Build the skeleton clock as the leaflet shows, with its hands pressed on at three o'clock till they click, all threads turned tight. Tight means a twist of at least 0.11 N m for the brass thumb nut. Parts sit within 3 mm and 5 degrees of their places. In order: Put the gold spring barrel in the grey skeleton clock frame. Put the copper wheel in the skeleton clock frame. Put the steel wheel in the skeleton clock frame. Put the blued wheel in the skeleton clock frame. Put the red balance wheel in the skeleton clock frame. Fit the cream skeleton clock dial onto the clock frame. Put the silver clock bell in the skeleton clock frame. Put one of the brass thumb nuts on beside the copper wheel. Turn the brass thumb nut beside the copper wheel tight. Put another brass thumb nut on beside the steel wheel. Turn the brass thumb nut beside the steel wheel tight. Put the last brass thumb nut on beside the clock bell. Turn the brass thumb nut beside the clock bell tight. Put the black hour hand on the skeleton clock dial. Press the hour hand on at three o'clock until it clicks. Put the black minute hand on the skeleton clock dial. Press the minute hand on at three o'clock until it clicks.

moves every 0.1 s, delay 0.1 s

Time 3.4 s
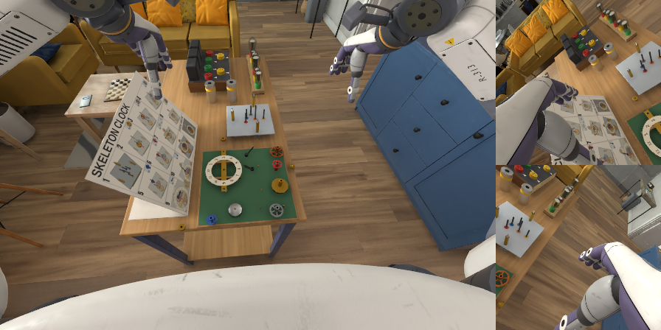C556 R559572358500600500492500600096t515488623i521606624m504606625r487607622l472604602e623560291 L452562349500600500509500400096t515512623i521394624m504394625r487393622l472396602e384544290 E495556

hold
R500498500 L500498500
R500493500e500493500 L500493500e500493500
R500486500e500486500 L500486500e500486500
R500479500e500480500 L500479500e500480500
R500474500e499477501 L500475499e501477501
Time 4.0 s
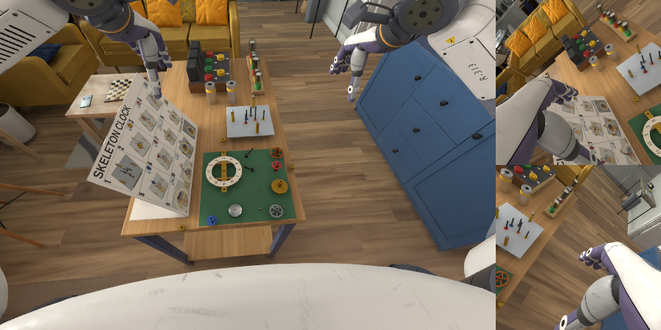C556 R559571358500600500492500600096t515488623i521606624m504606625r487607622l472604602e623560291 L452562349500600500509500400096t515512623i521394624m504394625r487393622l472396602e384544290 E495556

R500472500e499475501 L500472500e501475501
R500474500e500475500 L500474500e500475500
R500476500e500475500 L500475500e500475500
R500477500e500476500 L500477500e500476500
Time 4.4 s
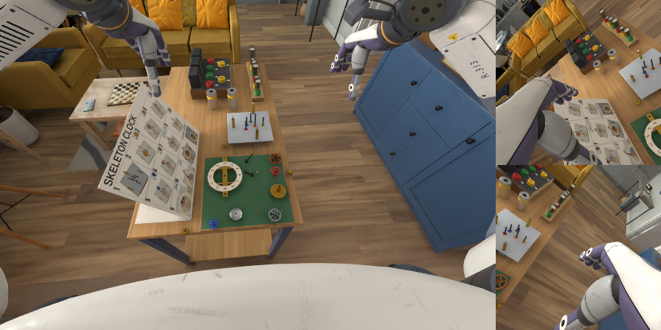C556 R559570358500600500492500600096t515488623i521606624m504606625r487607622l472604602e622560292 L452561349500600500508500400096t515512623i521394624m504394625r487393622l472396602e384544291 E495556

R500476500e500477500 L500476500e500476500
R500477500e500477500 L500477500e500476500
R500477500e500476500 L500477500e500476500
R500478500e500477499 L500478500e500477500
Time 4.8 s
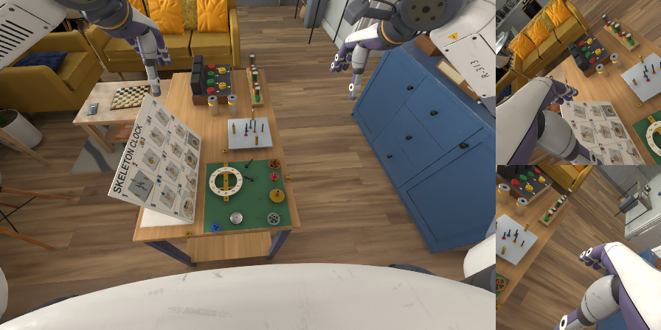C556 R559570358500600500492500600096t515488623i521606624m504606625r487607622l472604602e622560292 L452561349500600500508500400096t515512623i521394624m504394625r487393622l472396602e384544291 E495556

R500476500e500476500 L500477500e500477500
R500476500e500476500 L500476500e500476500
R500479500e501477499 L500478500e499477499
R500486500e501481498 L500485500e499482499
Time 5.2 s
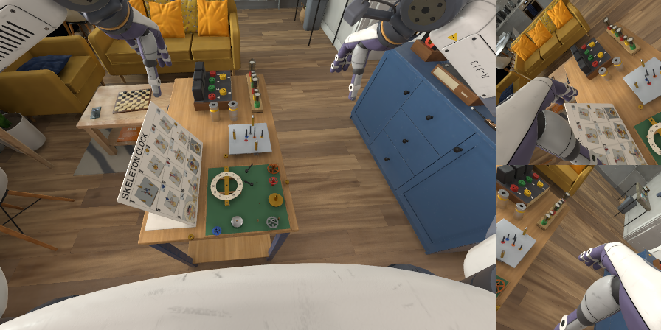C556 R559570358500600500492500600096t515488623i521606624m504606625r487607622l472604602e622560292 L452561349500600500509500400096t515512623i521394624m504394625r487393622l472396602e384544291 E495556

R500493500e501489498 L500493500e499490499
hold
hold
hold
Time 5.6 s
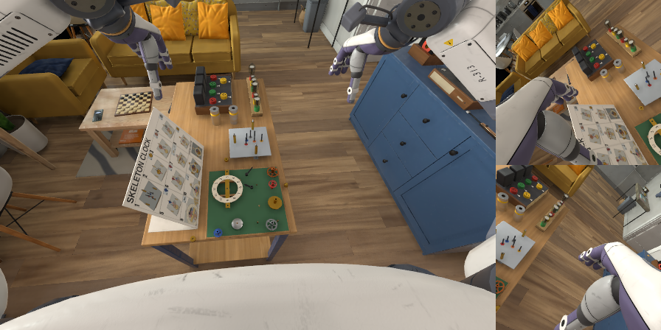C556 R559572358500600500492500600096t515488623i521606624m504606625r487607622l472604602e623560291 L452563349500600500508500400096t515512623i521394624m504394625r487393622l472396602e384544290 E495556

hold
hold
B500500501
B500499506
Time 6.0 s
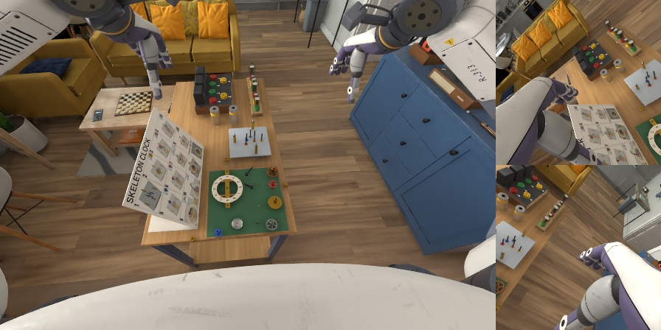C556 R559572358500600500492500600096t515488623i521606624m504606625r487607622l472604602e623560291 L452562349500600500508500400096t515512623i521394624m504394625r487393622l472396602e384544290 E495556

B500496515
B500494524
B500492533
B500490543
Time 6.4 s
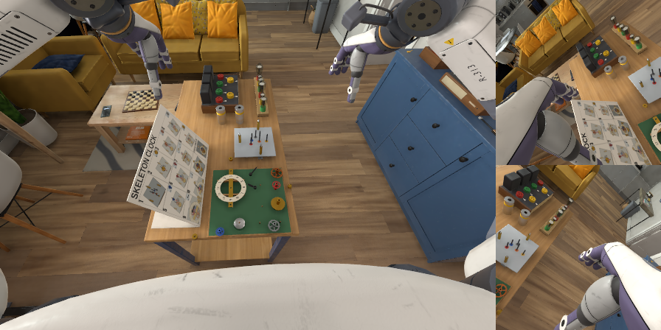C556 R559572358500600500492500600096t515488623i521606624m504606625r487607622l472604602e623560289 L452562349500600500508500400096t515512623i521394624m504394625r487393622l472396602e384544292 E495556

B499487551
B498485557
B498483564
B497482570
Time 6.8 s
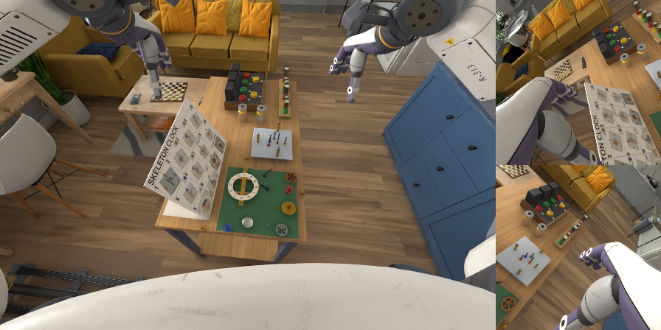C556 R559572358500600500492500600096t515488623i521606624m504606625r487607622l472604602e624560288 L452562349500600500509500400096t515512623i521394624m504394625r487393622l472396602e385544293 E495556

B495481574
B494480578
B493480580
R500499499 B491480582
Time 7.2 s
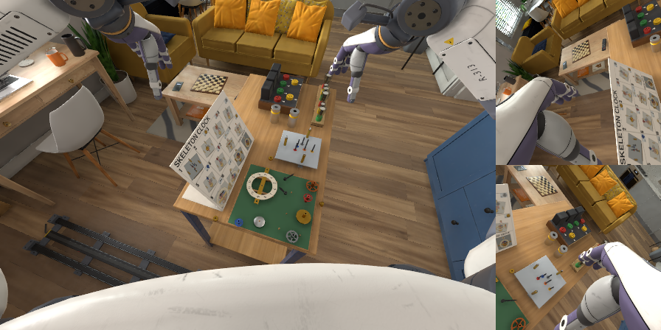C556 R559572358500600500492500600096t515488623i521606624m504606625r487607622l472604602e624560288 L452562349500600500509500400096t515512623i521394624m504394625r487393622l472396602e385544294 E495556

B490480582
B489480581
B487482580
B487484577
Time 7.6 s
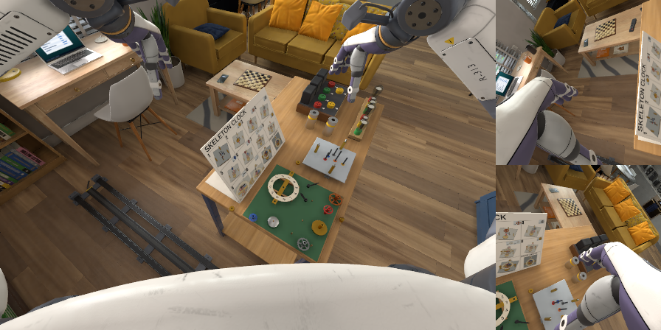C556 R559572358500600499492501600096t515488623i521606624m504606625r487607622l472604602e624560288 L452562349500600500508500400096t515512623i521394624m504394625r487393622l472396602e385544294 E495556

B488485573
B488487568
B488489562
B489492554
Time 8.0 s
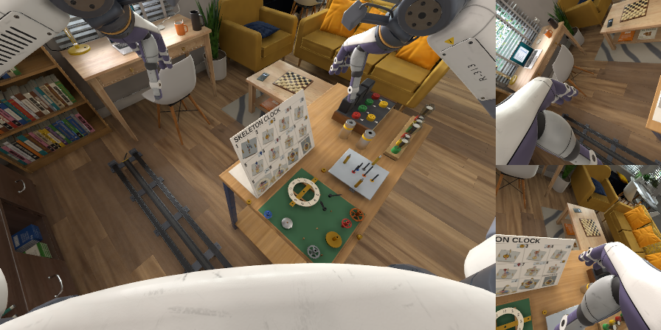C556 R559572358500600500492500600096t515488623i521606624m504606625r487607622l472604602e624560289 L452562349500600500509500400096t515512623i521394624m504394625r487393622l472396602e385544294 E495556

B491493547
B493494540
B494496530
B495498521
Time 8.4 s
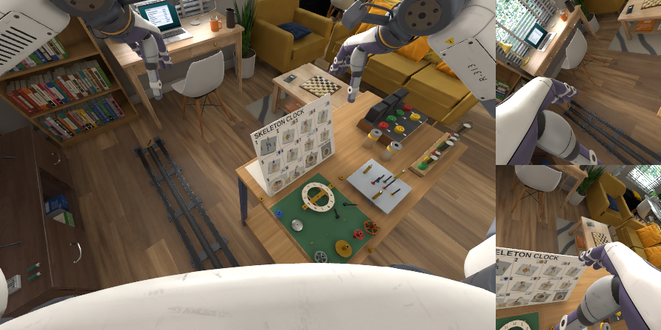C556 R559572358500600500492500600096t515488623i521606624m504606625r487607622l472604602e624560290 L452562349500600500508500400096t515512623i521394624m504394625r487393622l472396602e384544292 E495556

B497499512
hold
hold
hold
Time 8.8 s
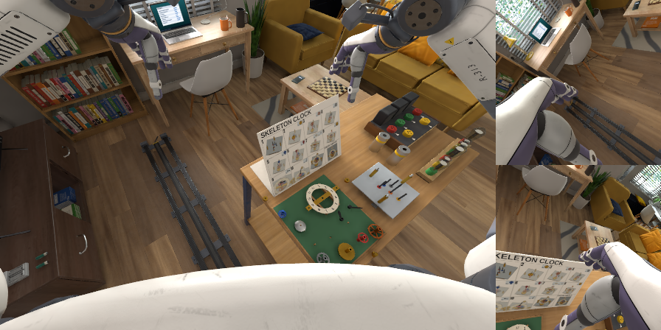C556 R559572358500600500492500600096t515488623i521606624m504606625r487607622l472604602e623560291 L452562349500600500508500400096t515512623i521394624m504394625r487393622l472396602e384544291 E495556

hold
hold
hold
E493500
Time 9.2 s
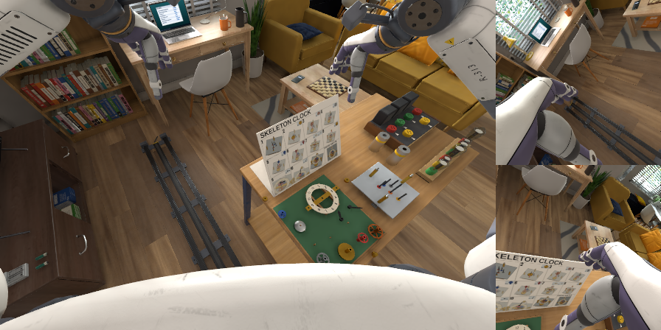C556 R559572358500600500492500600096t515488623i521606624m504606625r487607622l472604602e623560291 L452562349500600500508500400096t515512623i521394624m504394625r487393622l472396602e384544290 E495556

E472500
E439499
E405498
E381498
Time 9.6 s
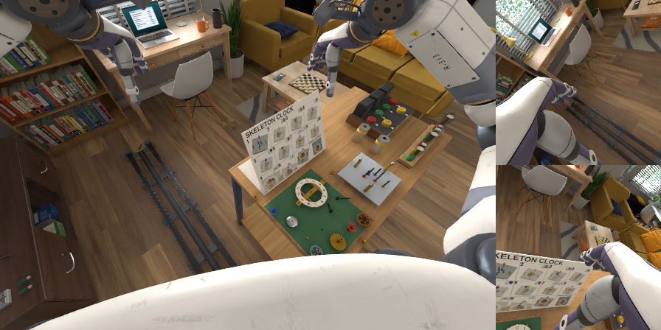C556 R540572365500600500477500597096t515488623i521606624m504606625r487607622l472604602e613560308 L435562340500600500523500403096t515512623i521394624m504394625r487393622l472396602e376544273 E487556

E372498
E380498
E405499
E441499
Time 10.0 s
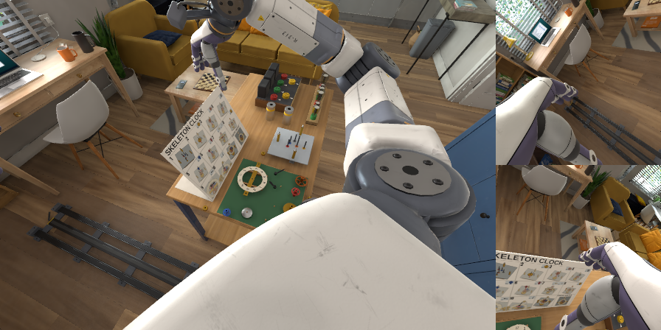C555 R467572367500600500432500573096t515488623i521606624m504606625r487607622l472604602e558560354 L389563293500600500568500427096t515512623i521394624m504394625r487393622l472396602e371544205 E457555

hold
hold
hold
hold
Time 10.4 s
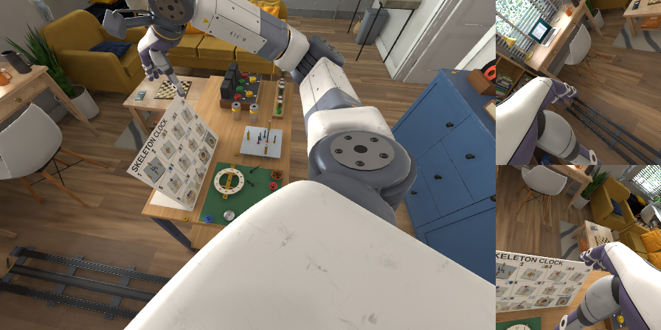C555 R447572361500600500422500562096t515488623i521606624m504606625r487607622l472604602e540560361 L381563276500600500578500438096t515512623i521394624m504394625r487393622l472396602e376544186 E448555

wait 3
Rr500499500
Ri501500500m501500500r500480501l501492504
Ri502500500m502500500r501448487l503463506
Ri502500500r502438457l507439486
Rr502460448l506448460
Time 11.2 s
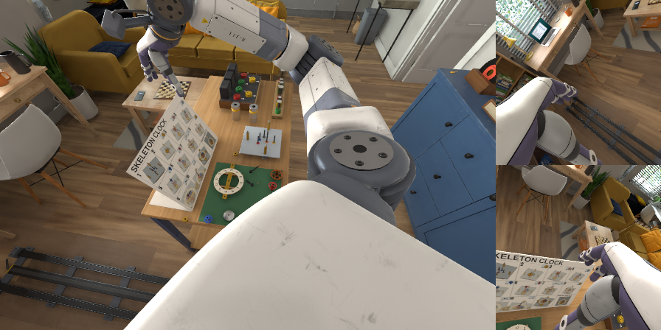C555 R447572361500600500422500562096t515488623i523605624m505606625r488566616l474578609e539560361 L381563276500600500578500438096t515512623i521394624m504394625r487393622l472396602e376544186 E448555

Rr502488462l504475456
Rr501499488l500497475
Rr500500498l500500492
Rr500500498l501500498
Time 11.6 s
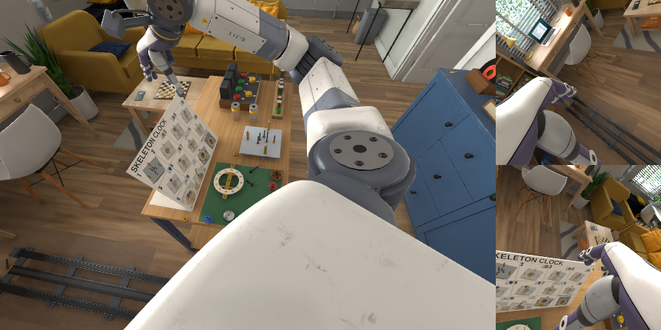C555 R447572361500600500422500562096t515488623i523606624m506606625r490540569l478539564e539560361 L381563276500600500578500438096t515512623i521394624m504394625r487393622l472396602e376544186 E448555

R499501499499500500500r500500497l500500496
R498502496497499501500l500501497
R495504492494499503500l500500498
R492505487491499505500l500500499
R490507482488498506500
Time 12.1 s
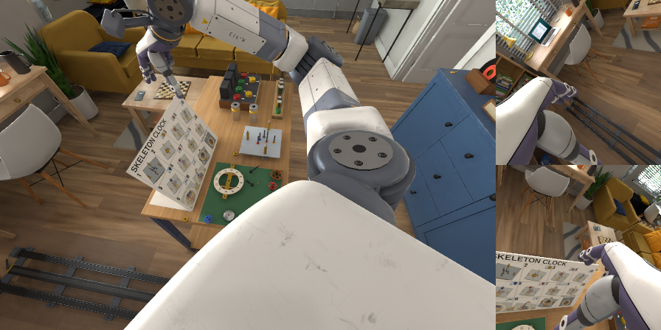C555 R446573359498600496421501561096t515488623i523606624m506606625r490540567l479539560e539561361 L381563276500600500578500438096t515512623i521394624m504394625r487393622l472396602e376544186 E448555

R488507478484498507500
R486506473480498509500
R485504469476499510500
R485501465473499511500
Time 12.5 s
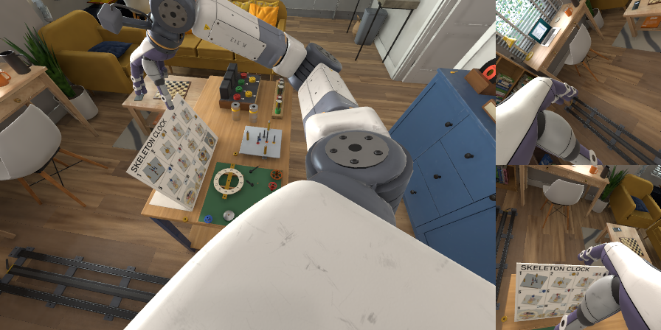C555 R441575349489596475419506559096t515488623i523606624m506606625r490540567l478539560e540565361 L381563276500600500578500438096t515512623i521394624m504394625r487393622l472396602e376544186 E448555

R485497464469500511500
R486491464464502512500e506515496
R487485466460504511500e506516495
R488478470456505511500e507518494
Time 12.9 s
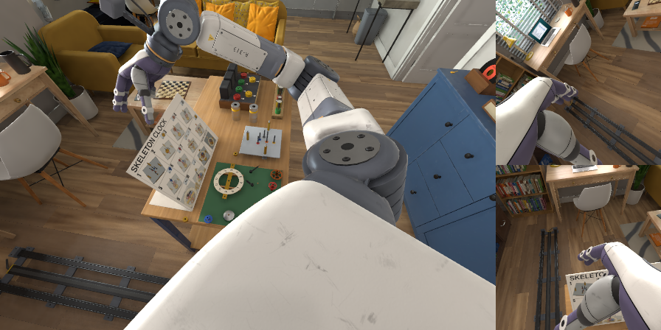C555 R434573333475574438418518554096t515488623i523606624m506606625r490540567l478539560e541571359 L381563276500600500578500438096t515512623i521394624m504394625r487393622l472396602e376544186 E448555

R489471477452506511500e508519493
R491466487448508509500e510521492
R494462500444510508500e511521491
R496462515441512506500e513522489
